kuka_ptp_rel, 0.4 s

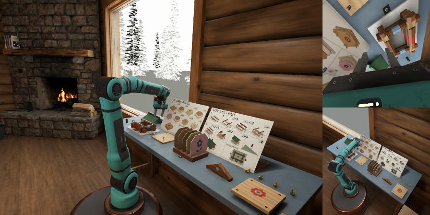R joints -17 -14 116 20 67 -56, 507 212 150, 10 36 -93, -92 38 5, 50. Base. Camera -448 -938 540, 63 74 -21, 76 -64 3

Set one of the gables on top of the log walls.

PTP_REL {A1 7.30, A2 -3.62, A3 -0.86, A4 -8.76, A5 -5.86, A6 20.63}
